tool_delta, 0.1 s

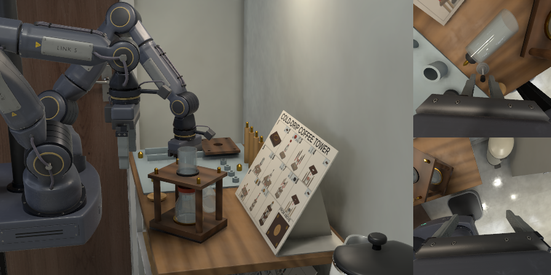R -178 418 1286, 0 100 0, -1 0 -100, 110. L -69 637 1743, 0 100 1, -58 1 -81, 30. Base. Camera 712, 0 28 96, 100 1 0

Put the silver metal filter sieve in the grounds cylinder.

R500500500 L500500500500500500470
